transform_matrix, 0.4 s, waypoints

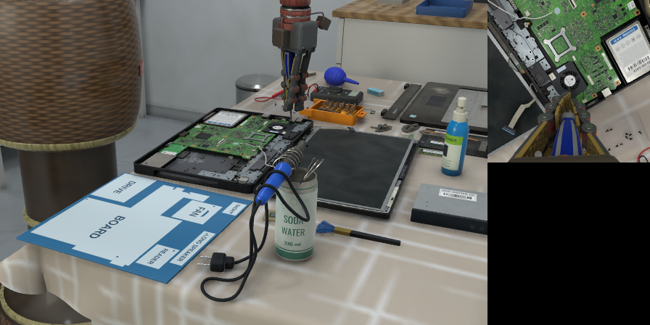R 551 -178 68, -1 0 -100, -60 80 0, 11. Base. Camera 416 -1443 457, 2 92 -39, 100 -2 1
matrix: -0.800 -0.601 -0.005 0.551 -0.601 0.800 0.001 -0.178 0.004 0.004 -1.000 0.068; gripper: 0.011
base: 0.000 0.000 0.000

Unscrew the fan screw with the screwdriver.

matrix: -0.949 -0.315 -0.004 0.550 -0.315 0.949 0.004 -0.177 0.002 0.005 -1.000 0.066; gripper: 0.001
